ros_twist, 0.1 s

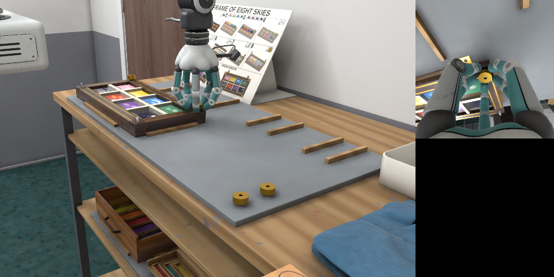R 546 39 62, -1 0 -100, -95 -32 1, 33, tips 0 -24 146, 23 -7 146, 14 20 147, -15 20 147, -23 -8 146. Base. Camera -13 -855 369, 51 78 -36, 83 -55 0

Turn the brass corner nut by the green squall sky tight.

twist: {linear: {x: -0.007, y: -0.003, z: 0.000}, angular: {x: 0.00, y: -0.07, z: 1.83}}
gripper: {position: 0.033}
thumb: {thumb_x: 0.000, thumb_y: 0.000, thumb_z: 0.000}
index: {index_x: 0.000, index_y: 0.000, index_z: 0.000}
middle: {middle_x: 0.000, middle_y: 0.000, middle_z: 0.000}
ring: {ring_x: 0.000, ring_y: 0.000, ring_z: 0.000}
little: {little_x: 0.000, little_y: 0.000, little_z: 0.000}
cmd_vel: {linear: {x: 0.000, y: 0.000}, angular: {z: 0.00}}
